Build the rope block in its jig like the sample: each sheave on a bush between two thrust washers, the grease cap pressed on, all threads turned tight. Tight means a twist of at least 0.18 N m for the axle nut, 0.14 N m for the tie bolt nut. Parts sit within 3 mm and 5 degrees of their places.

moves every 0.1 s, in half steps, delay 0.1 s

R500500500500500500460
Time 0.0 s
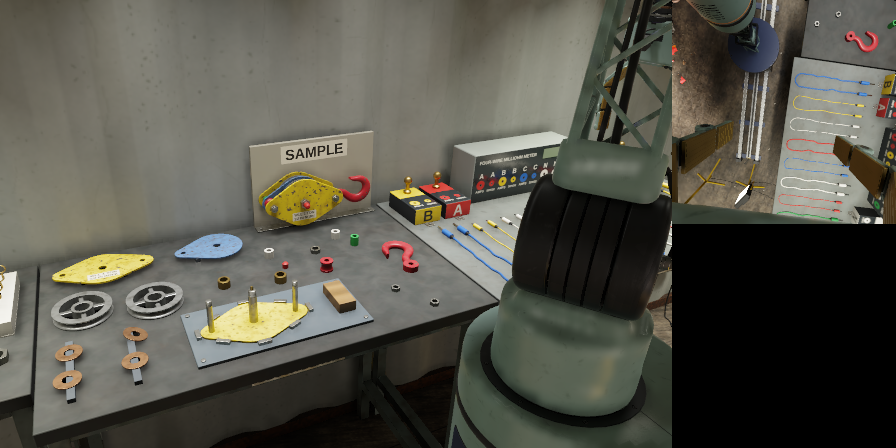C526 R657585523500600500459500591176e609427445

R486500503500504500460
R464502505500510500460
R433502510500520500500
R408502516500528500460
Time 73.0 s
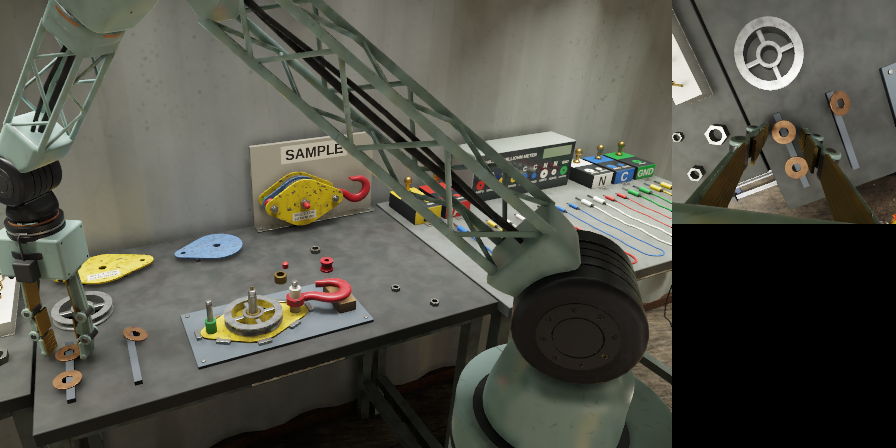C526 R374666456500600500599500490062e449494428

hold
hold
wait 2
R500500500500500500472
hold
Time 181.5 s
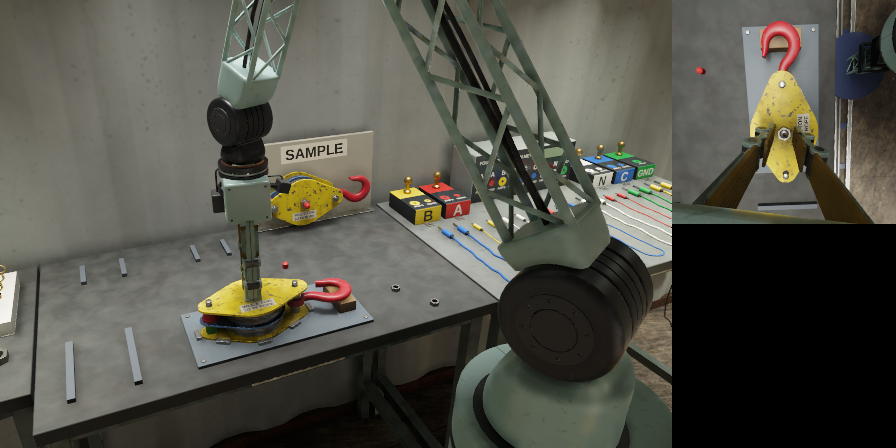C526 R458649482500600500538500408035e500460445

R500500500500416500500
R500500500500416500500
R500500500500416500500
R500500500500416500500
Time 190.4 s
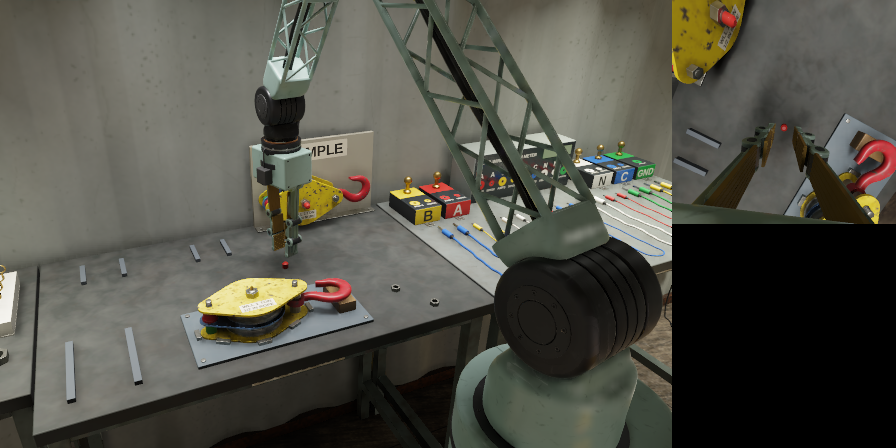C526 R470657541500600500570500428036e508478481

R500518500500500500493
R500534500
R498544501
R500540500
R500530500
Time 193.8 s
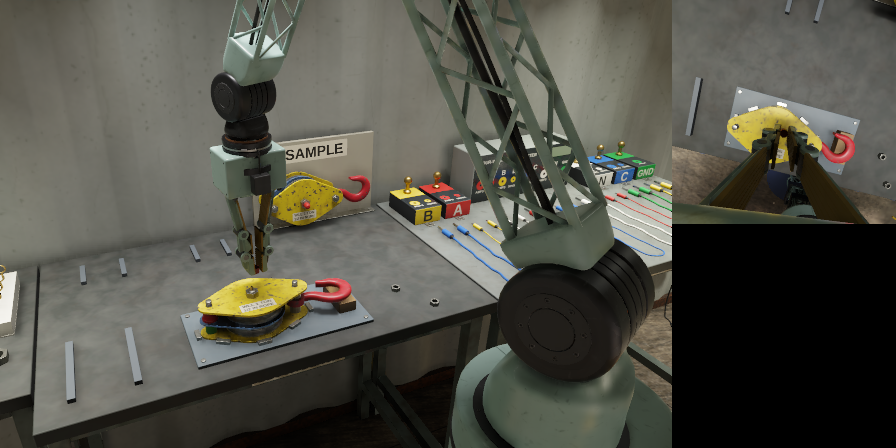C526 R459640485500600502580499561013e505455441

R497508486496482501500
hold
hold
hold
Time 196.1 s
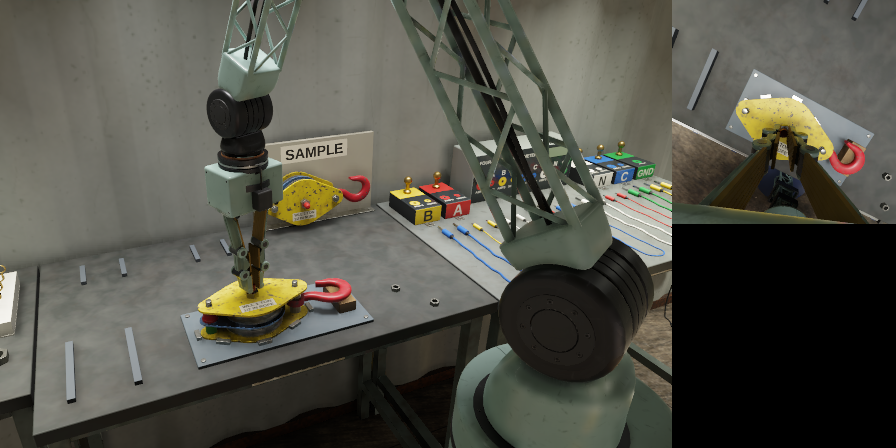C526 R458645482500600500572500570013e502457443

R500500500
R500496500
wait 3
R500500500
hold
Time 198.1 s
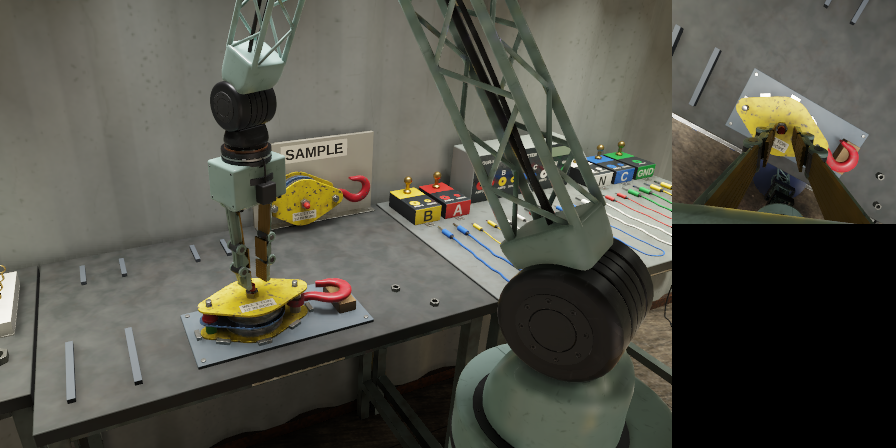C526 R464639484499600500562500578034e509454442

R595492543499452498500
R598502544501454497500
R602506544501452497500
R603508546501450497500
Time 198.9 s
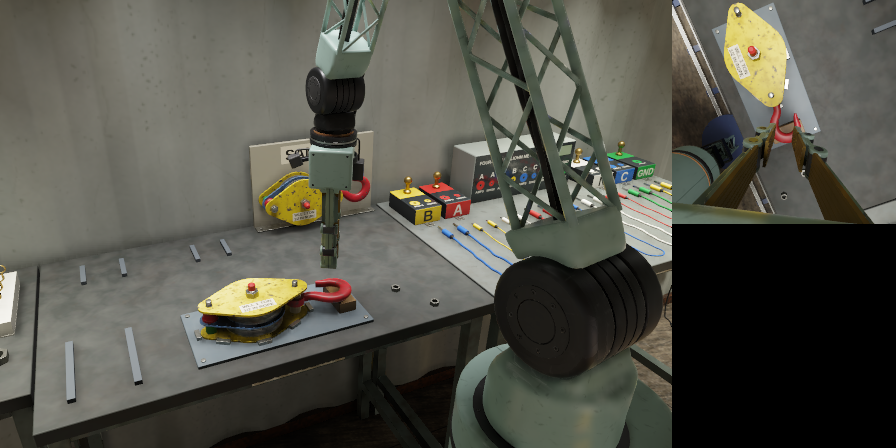C526 R502640501498600499501501600034e533451455

R601520545502454495500
R598526544503450497500
R592534540503446497500
R583544537502448495500
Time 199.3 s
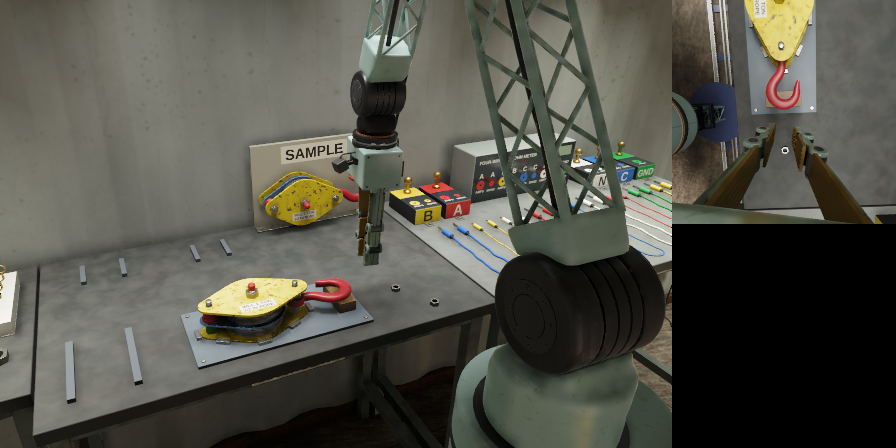C526 R523645510498600499467500594034e543454465

R565554529502458495500
R545556522502474495500
R523546510502488495500
R508530505
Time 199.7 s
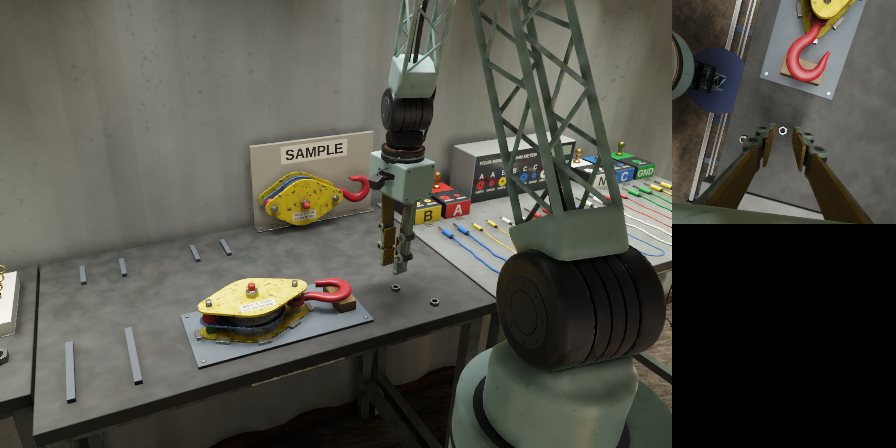C526 R535656516499600499443500582034e547461477

R500514500
R500504500
R500500500502500499500
hold
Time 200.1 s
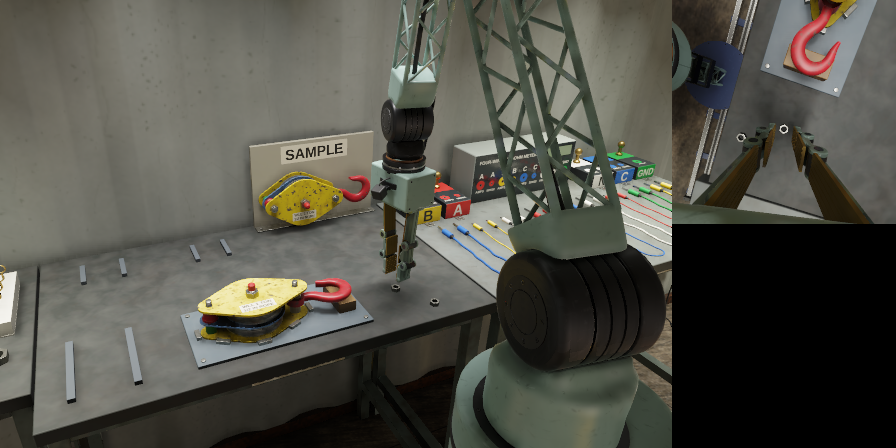C526 R535658516500600500443500582034e545462478

hold
hold
hold
R500516500
R500532500
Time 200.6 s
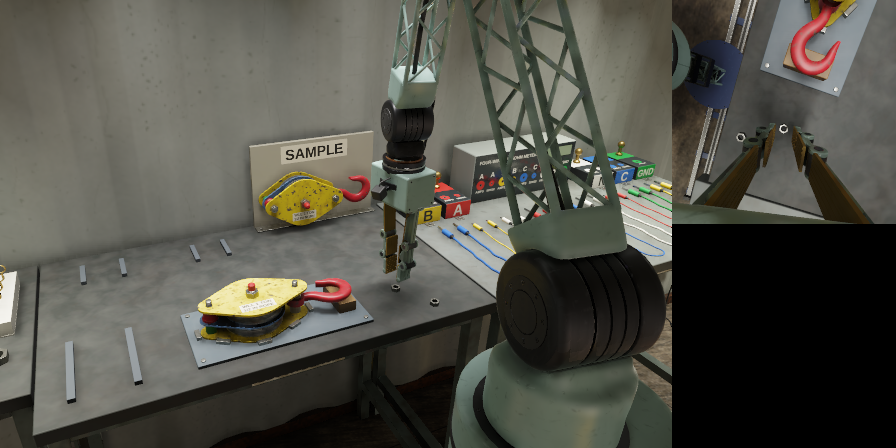C526 R535658516500600500443500582034e545463479

R501542502
R502536499
R502526499
R500518500
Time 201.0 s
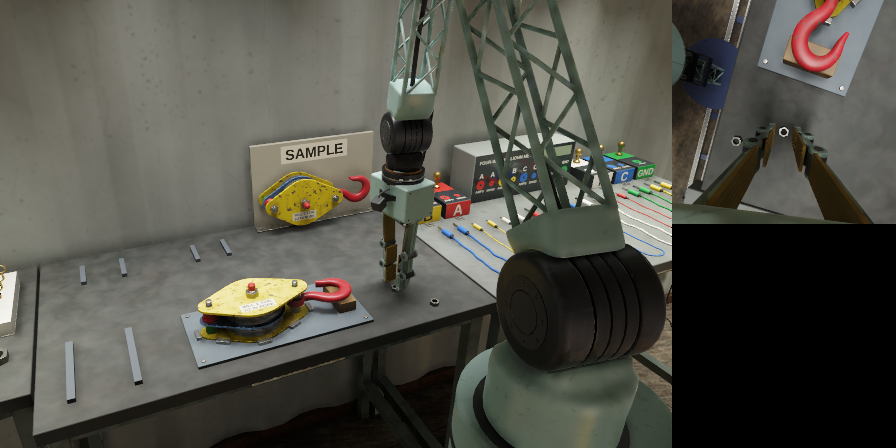C526 R536666516500600500443500582034e544468485

R500508500
hold
hold
hold
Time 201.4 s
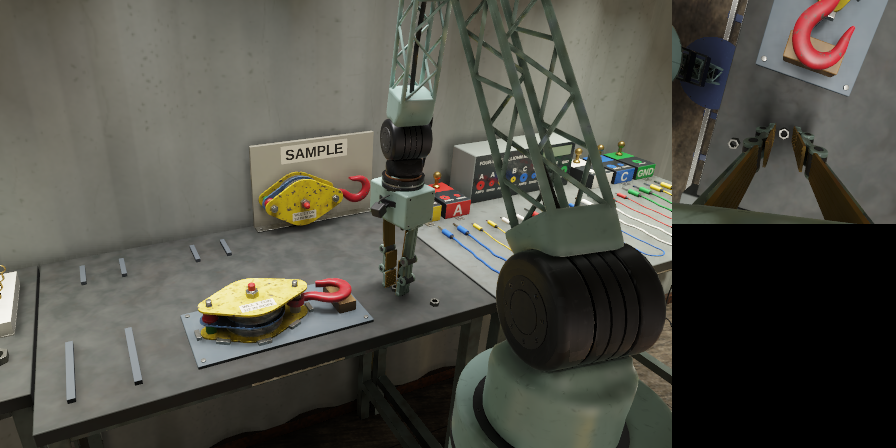C526 R536668516500600500443500582034e543469486

R500500500500500500474
hold
hold
hold
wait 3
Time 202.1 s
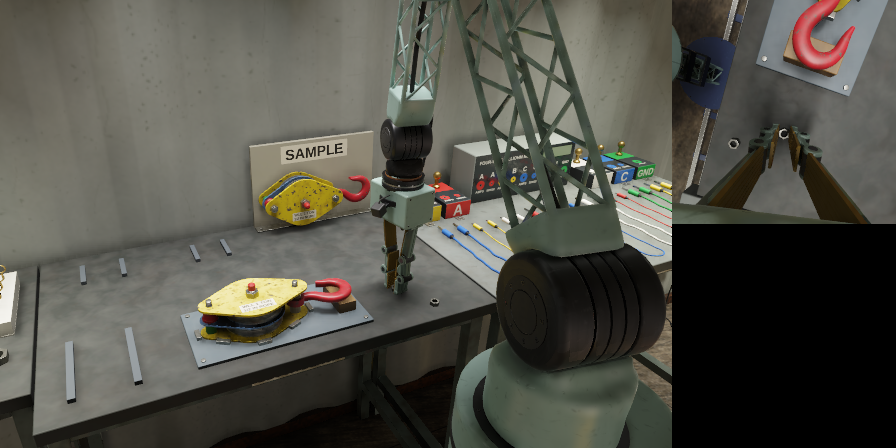C526 R536668516500600500443500582018e543469486

hold
R500488500
R500466500
R492438497
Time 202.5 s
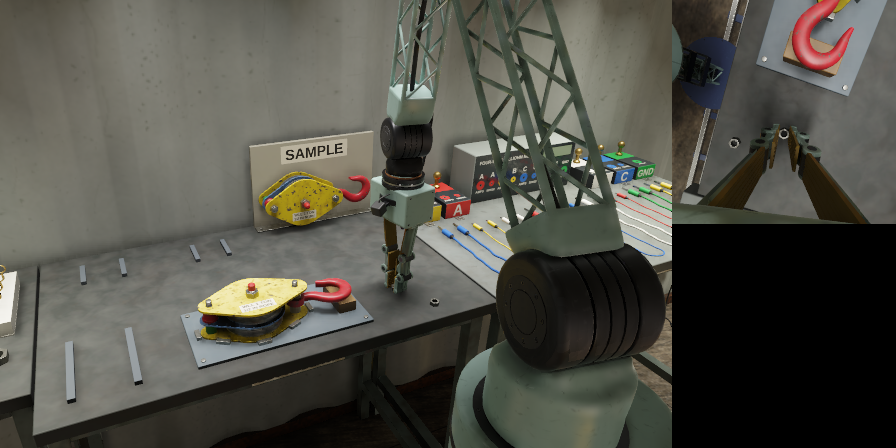C526 R536665516500600500443500582018e544467484

R482412492
R466406485500490500500
R453418477498472501500
R438440472497450499500
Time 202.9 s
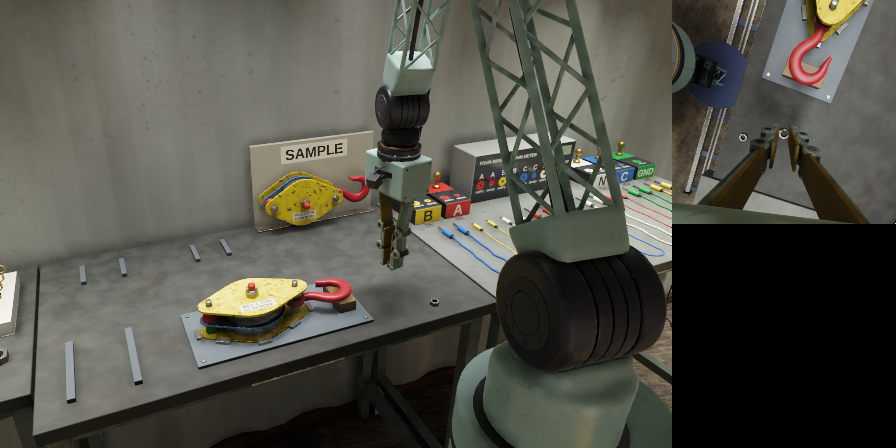C526 R529647513500600501436499577018e544455466

R428458469497434499500
R418470465498426501500
R408482460497424503500
R399490455497422503500
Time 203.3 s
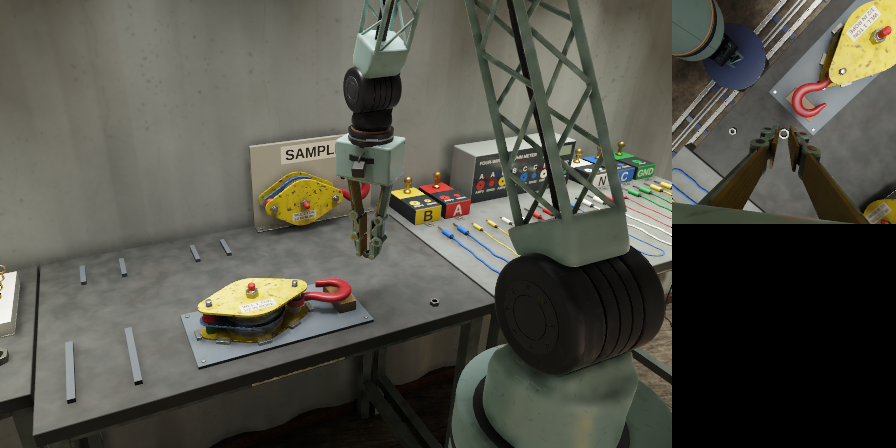C526 R513640506502600501407501537018e536451455

R395498454497422503500
R395502454497424503500
R395504454497428503500
R404506455497432503500
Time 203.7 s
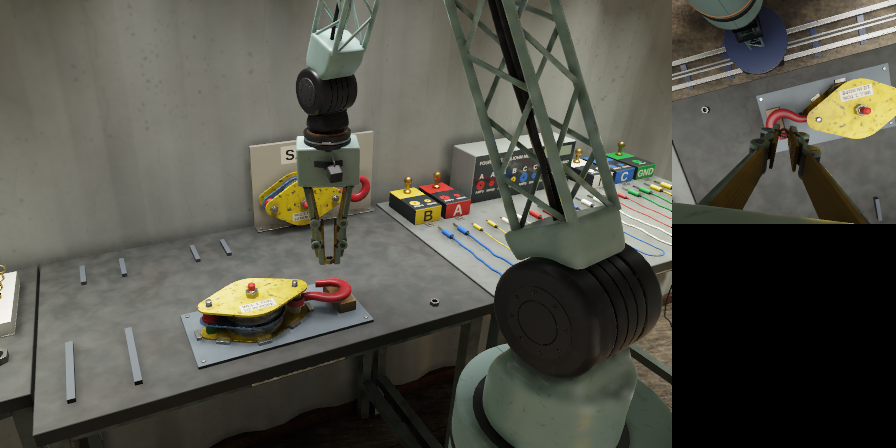C526 R492639497502600501401502483018e523451449

R419510462498438505500
R443518475496452506500
R470522488496474506500
R490520495497490503500
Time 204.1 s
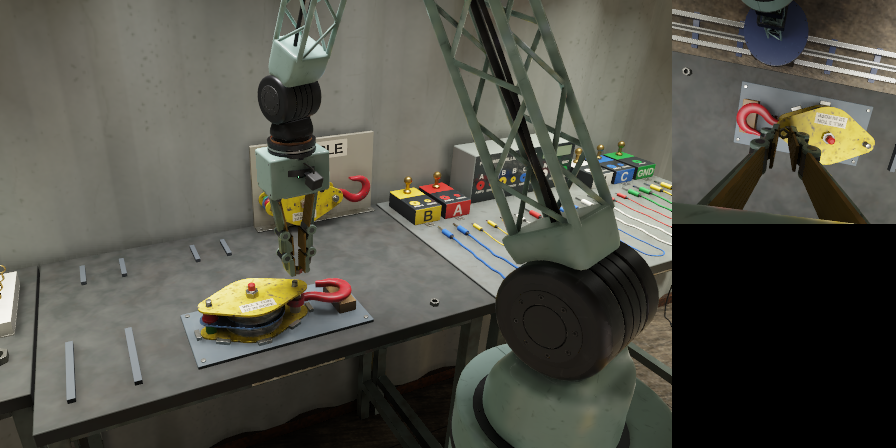C526 R479642491501600500413501451018e515454448

R499510498499498503500
hold
hold
hold
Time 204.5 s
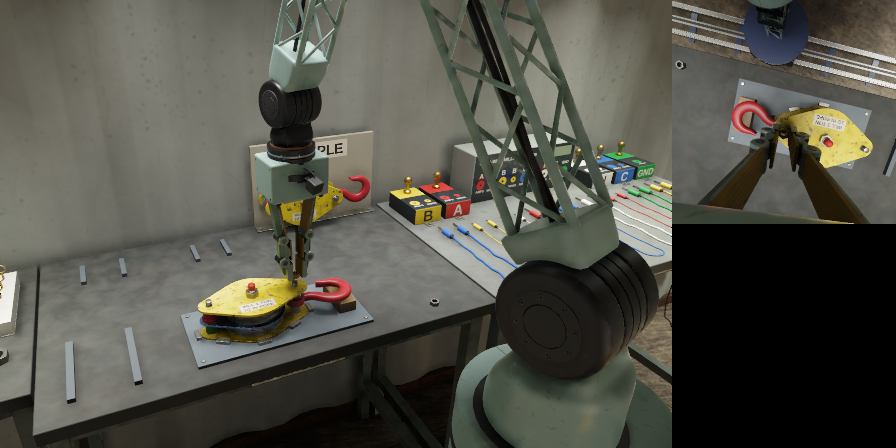C526 R479643491500600500413500451018e515454449

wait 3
R500508500
R500518500
R501522502
R500516500500506500500
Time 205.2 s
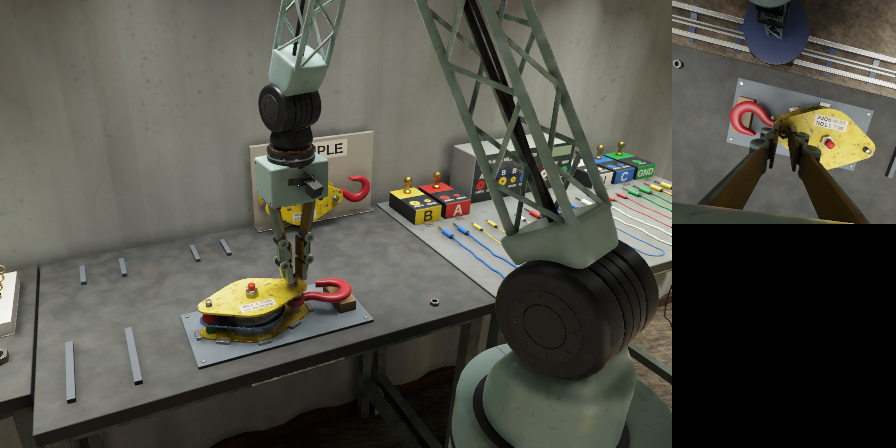C526 R479646491500600500413500451018e513456451

R500508500500534500500
R500502500500566500500
R500502500500584500500
R500502500500588500500
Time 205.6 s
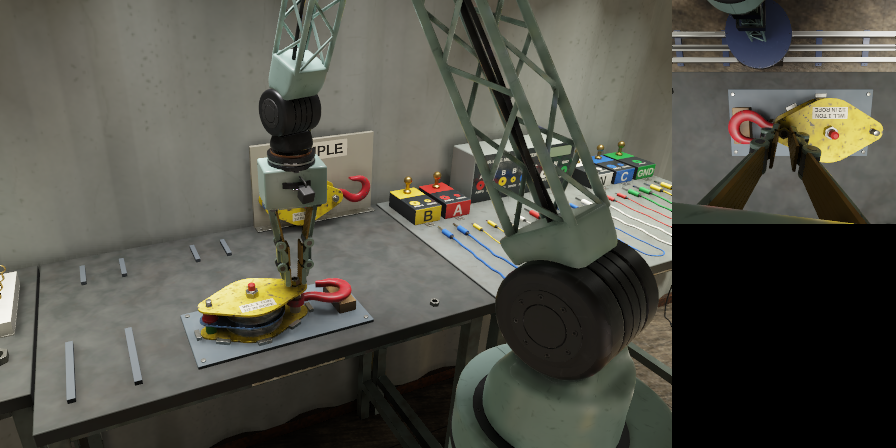C526 R479647491500600500400500496018e513456452

R498502501500586500500
R500502500500586500500
R498502501500586500500
R500502500500588500500
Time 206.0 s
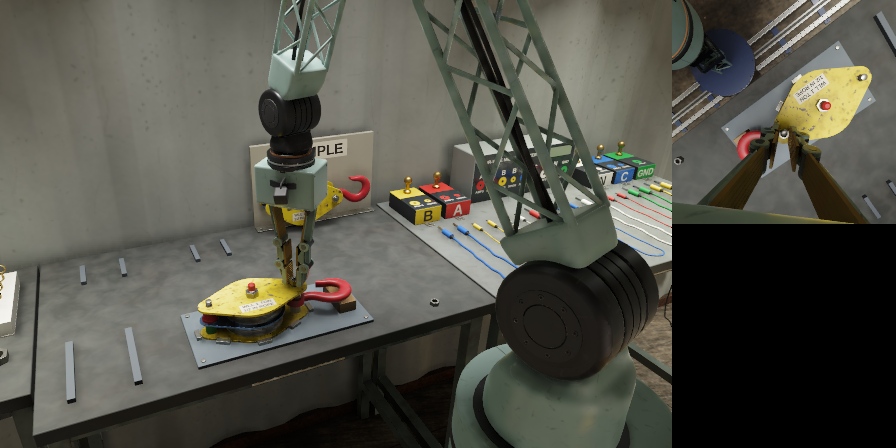C526 R479647491500600500416500555018e513456452

R498502501500588500500
R500502500500588500500
R498502501500586500500
R498502501500586500500
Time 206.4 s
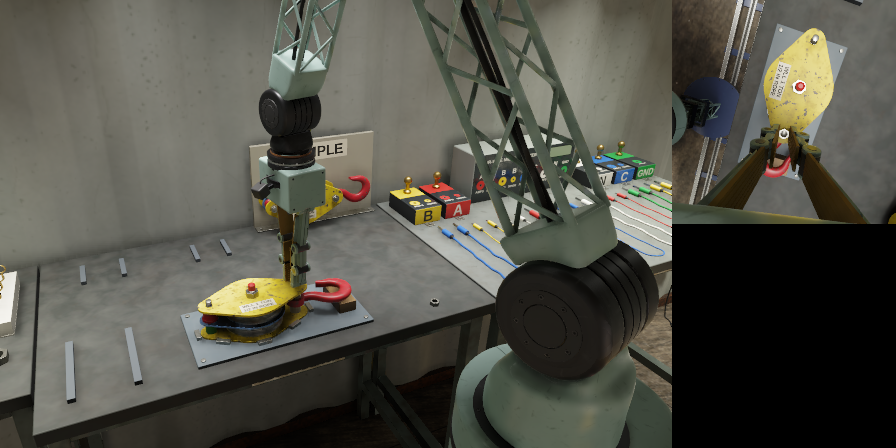C526 R479647491500600500465500594018e513456452

R498502501500586500500
R500502500500588500500
R500502500500586500500
R500502500501586502500
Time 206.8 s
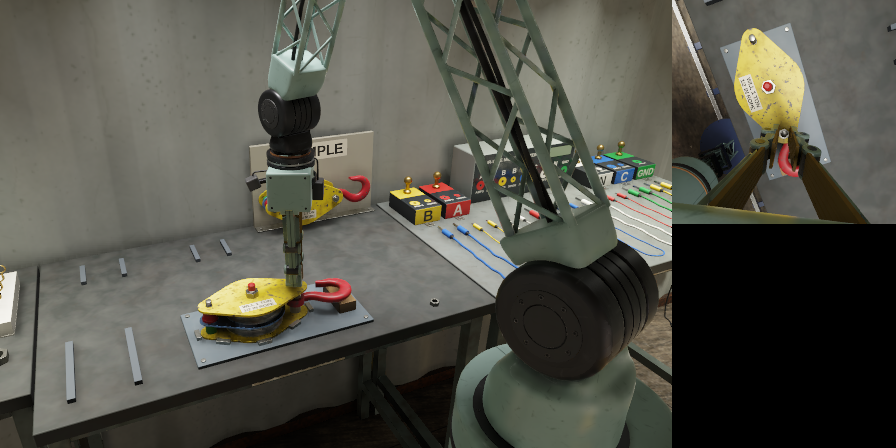C526 R479647491500600500526500597018e513457452

R498502501500586500500
R498502501500588500500
R498502501500588500500
R500502500501586502500
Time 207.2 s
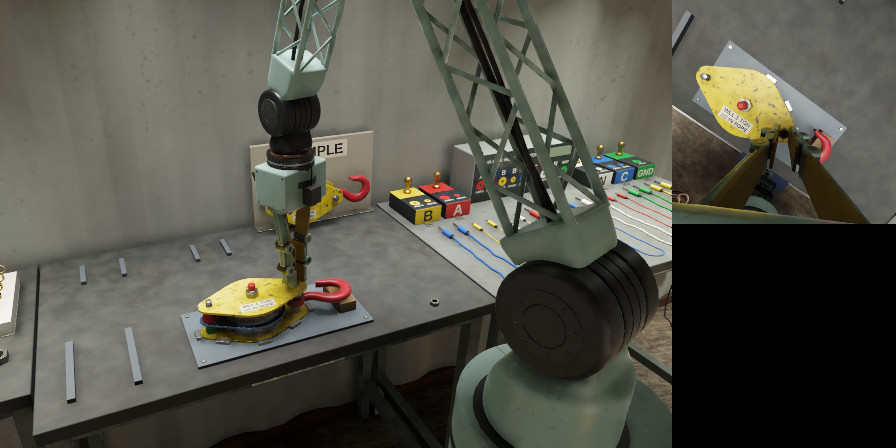C526 R479647491500600500573500568018e512457452

R500502500501586502500
R500502500500586500500
R498502501500586500500
R498502501500586500500
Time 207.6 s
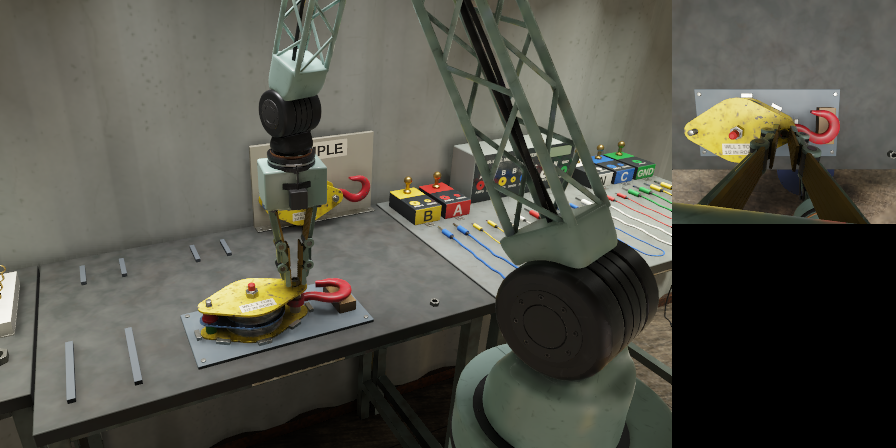C526 R479647491500600500599500513018e513456452

R500502500500586500500
R500502500500586500500
R500502500501586502500
R500502500500586500500
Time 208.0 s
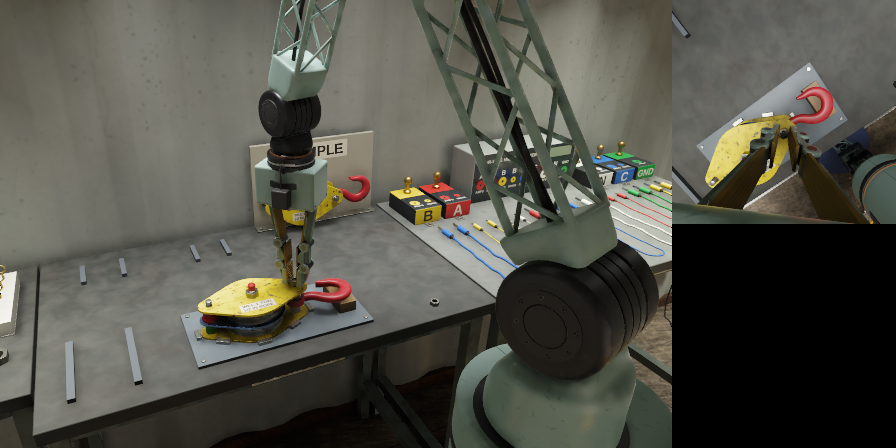C526 R479647491500600500588500452018e513457452

R500502500498586501500
R500502500500586500500
R500502500501586502500
R500502500500586500500
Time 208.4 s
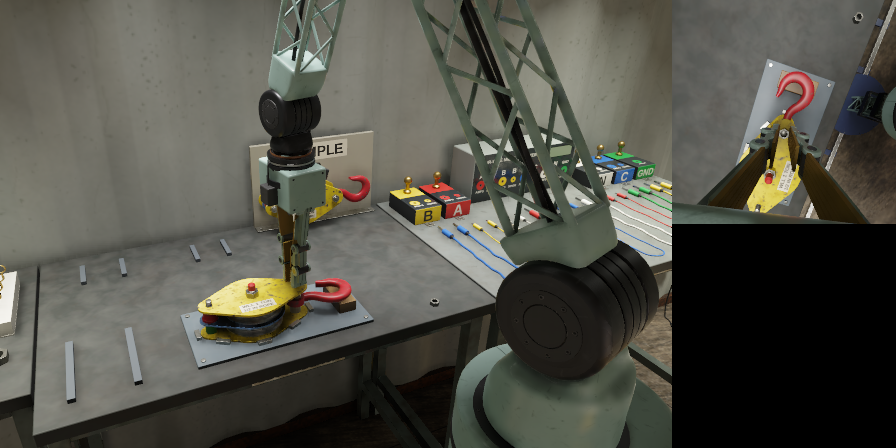C526 R479647491500600500543500410018e513457452

R500502500500586500500
R500502500500588500500
R500502500501586502500
R500502500500586500500
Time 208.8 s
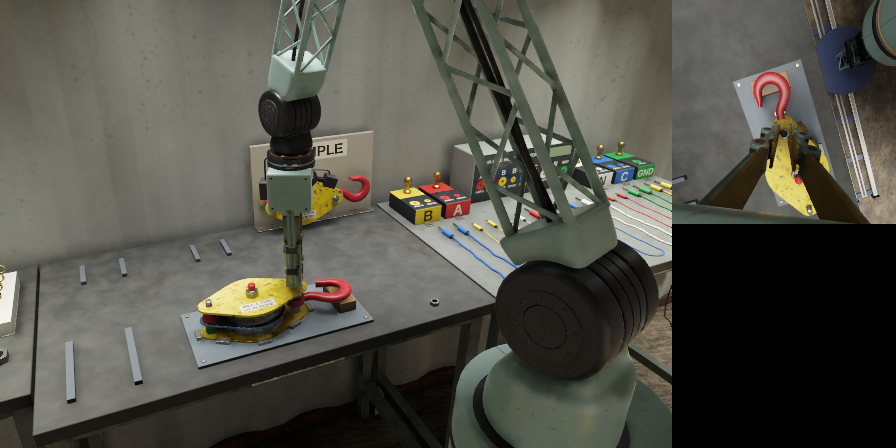C526 R479647491500600500482500402018e513457452

R500502500500586500500
R500502500500576500500
R500502500501544502500
hold
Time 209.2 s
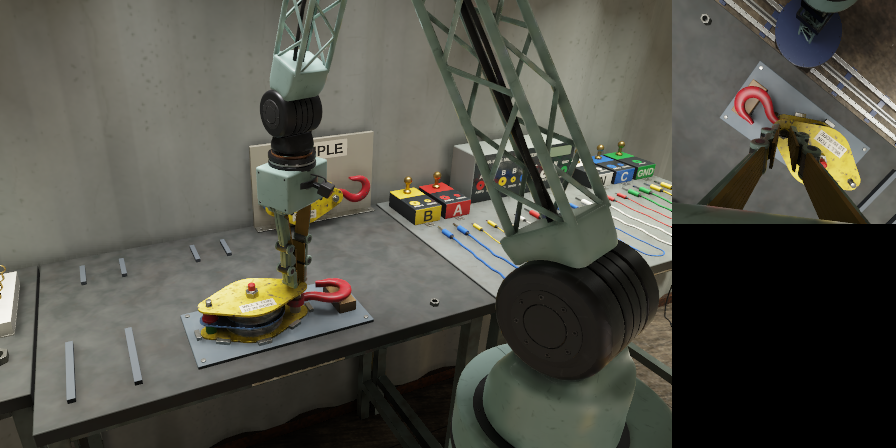C526 R479647491500600500436500423018e513457452

hold
R500502500500500500511
hold
hold
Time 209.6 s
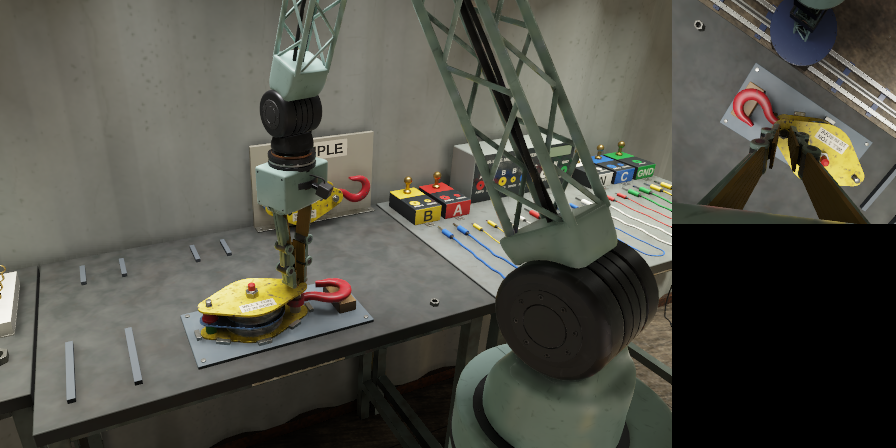C526 R479648491500600500435500424029e513457452

hold
R500500500500498500500
R498500501500474500500
R498500501500442500500
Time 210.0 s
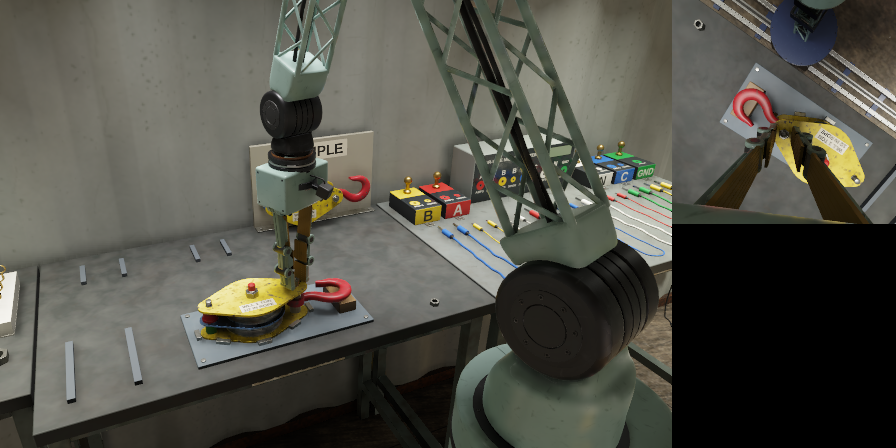C526 R479648491500600500441500419029e513457452

R500500500500420500500
R500500500500414500500
R500500500500414500500
R500500500500414500500
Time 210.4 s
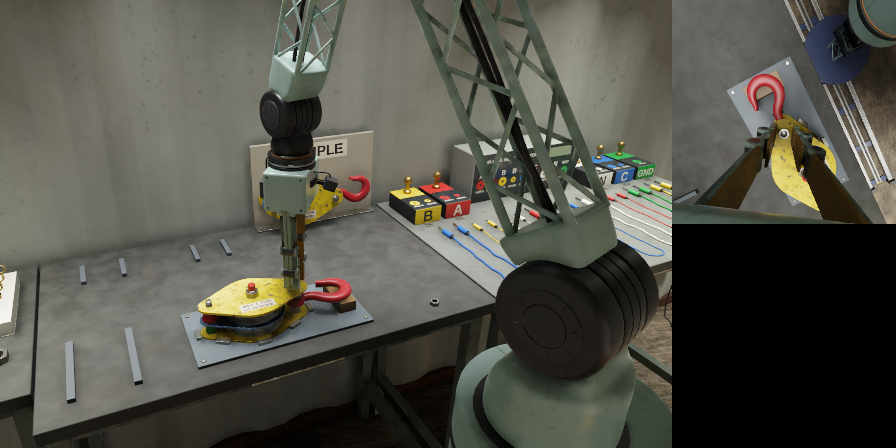C526 R479648491500600500496500400029e512457452

R500500500500414500500
R500500500500414500500
R500500500500414500500
R501500502500414500500
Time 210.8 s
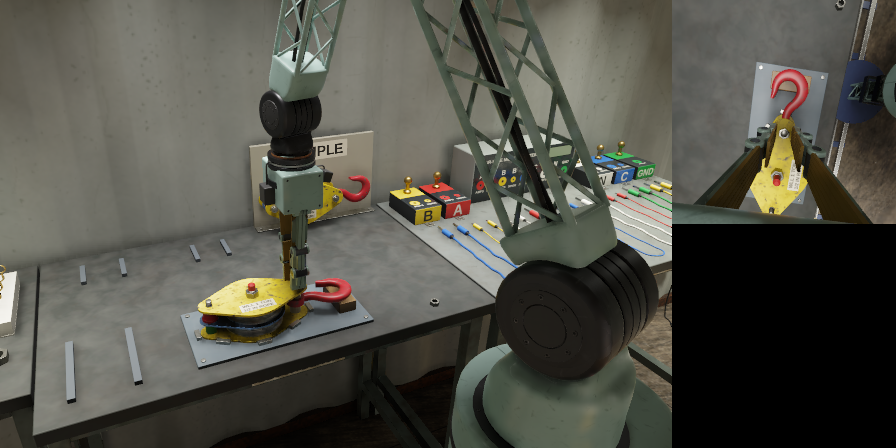C526 R479648491500600500556500417029e512457452

R501500502500416500500
R500500500500416500500
R499500498500414500500
R500500500500414500500
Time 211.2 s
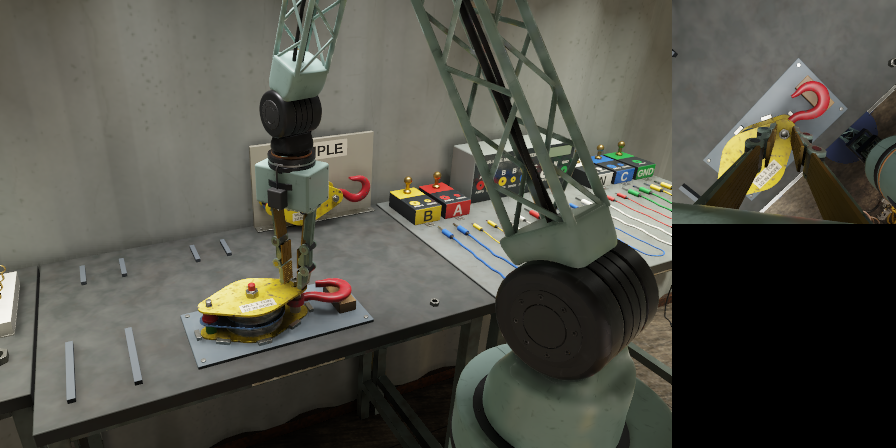C526 R479648491500600500594500465029e513457452

R500500500500414500500
R500500500500414500500
R500500500500414500500
R500500500500416500500
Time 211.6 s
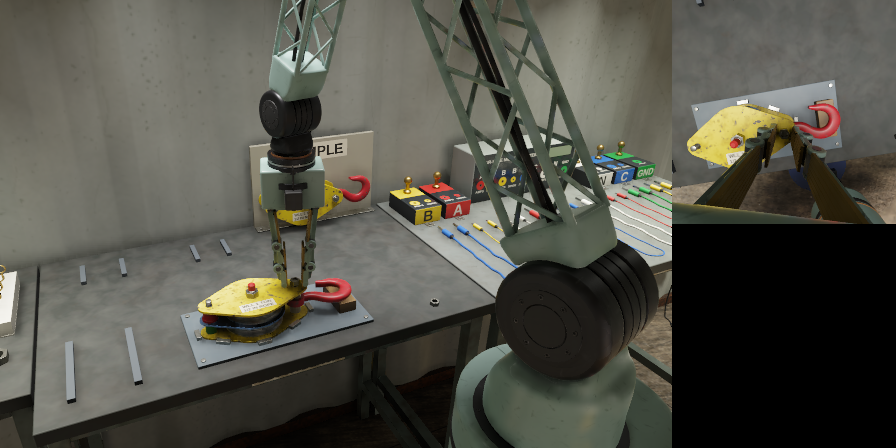C526 R479648491500600500596500526029e512457452

R500500500500416500500
R500500500500414500500
R500500500500414500500
R500500500500414500500
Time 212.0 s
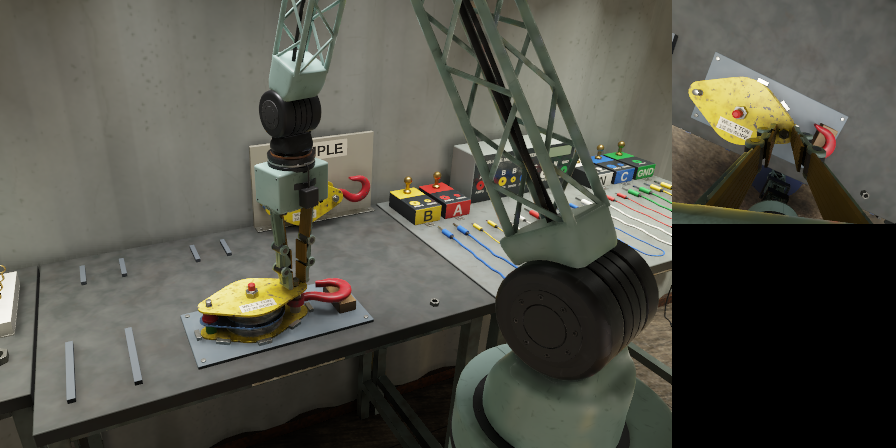C526 R479648491500600500563500578029e512457452

R500500500500414500500
R500500500500414500500
R500500500500416500500
R500500500500416500500
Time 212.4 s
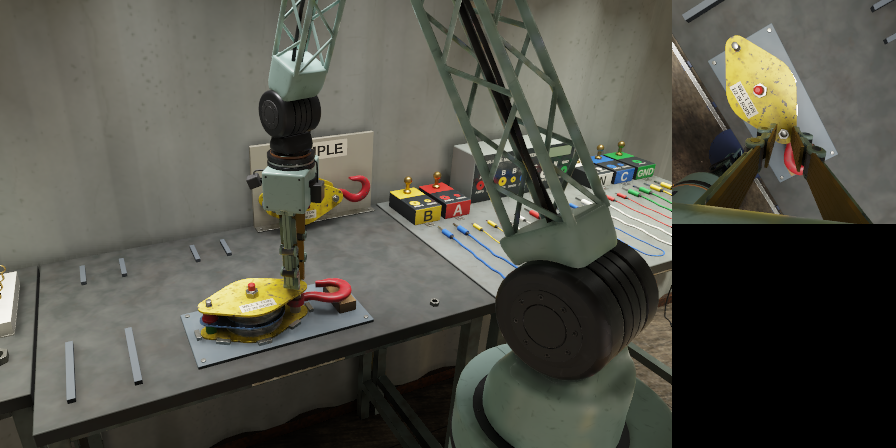C526 R479648491500600500499500600029e512457452

R500500500500414500500
R500500500500414500500
R500500500500414500500
R500500500500414500500
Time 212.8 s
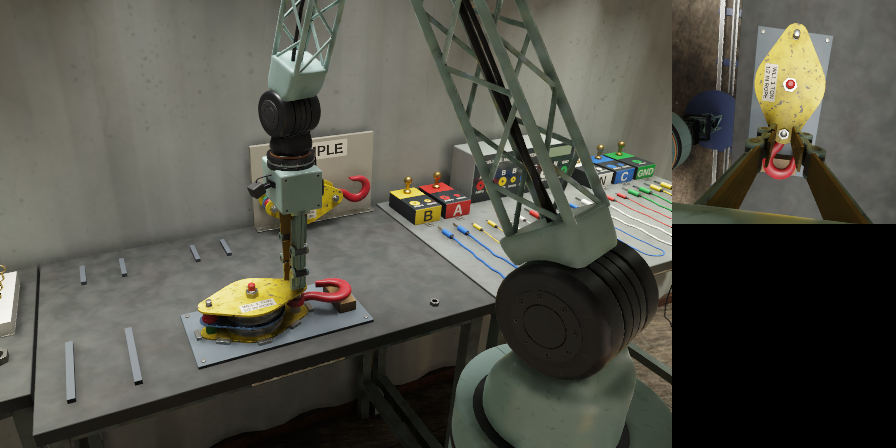C526 R479648491500600500446500584029e512457452

R500500500500416500500
R500500500501416502500
R500500500501414502500
R500500500500422500500
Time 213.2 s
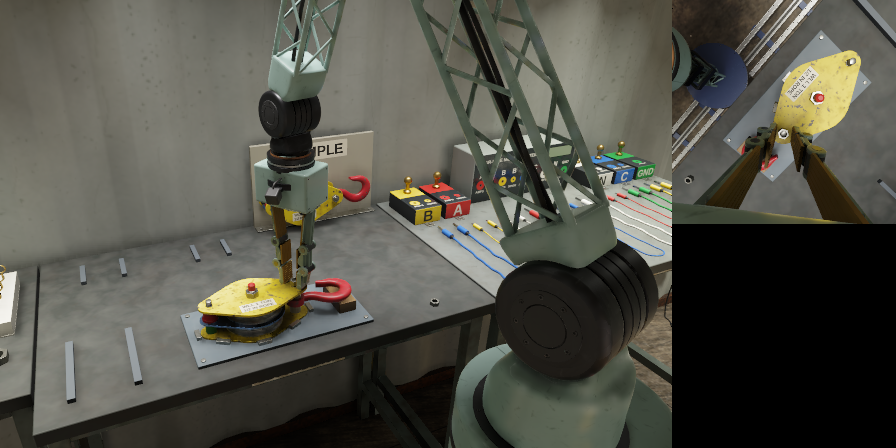C526 R479648491500600500405500530029e513457452

R500500500500452500500
hold
hold
hold
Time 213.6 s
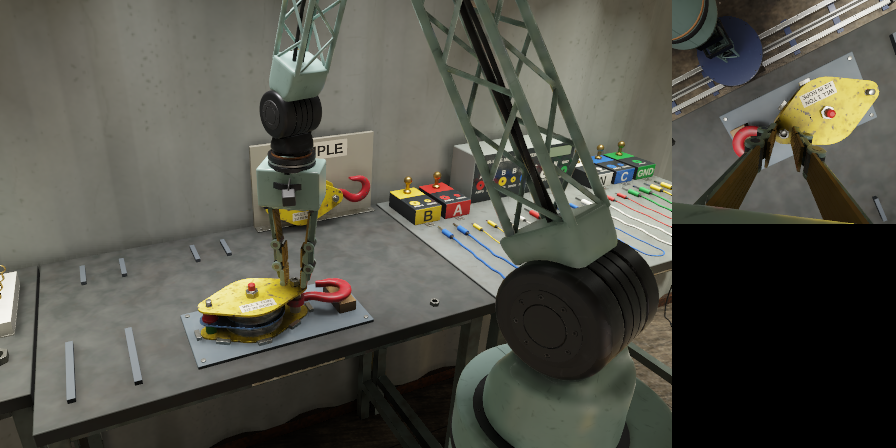C526 R479648491500600500401500517029e513457452

R500500500500500500478
hold
hold
hold
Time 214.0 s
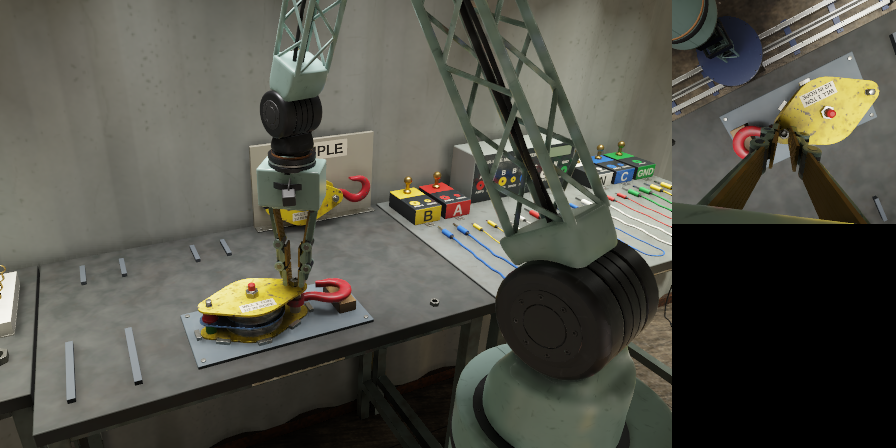C526 R479648491500600500401500517018e513457452

R498500501500508500500
R498500501500538500500
R498500501500570500500
R498500501500584500500
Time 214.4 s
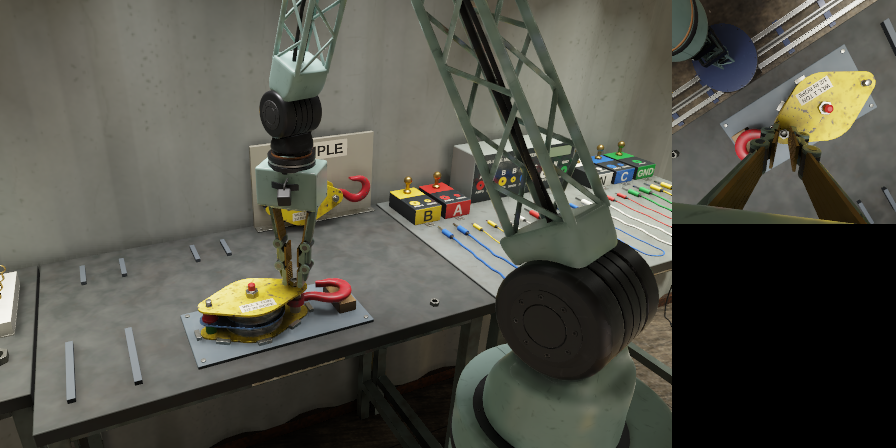C526 R479648491500600500412500548018e513457452

R498500501500586500500
R498500501500586500500
R498500501500588500500
R498500501500588500500
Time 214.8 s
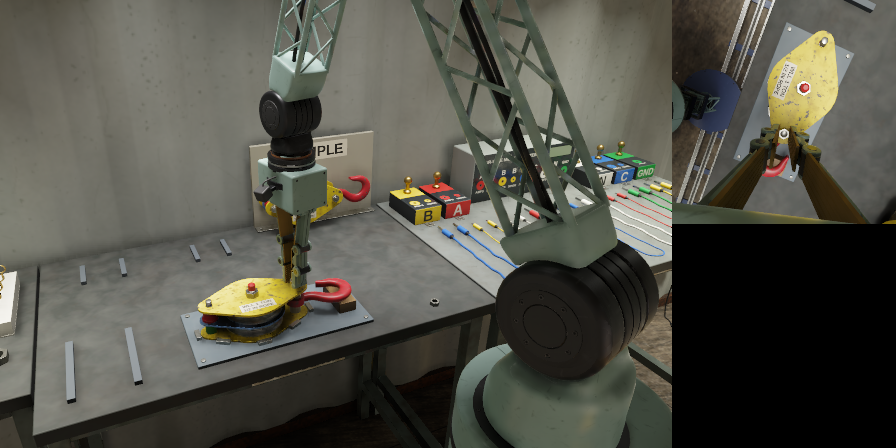C526 R479648491500600500450500587018e512457452

R498500501500586500500
R498500501500586500500
R498500501500588500500
R498500501500588500500
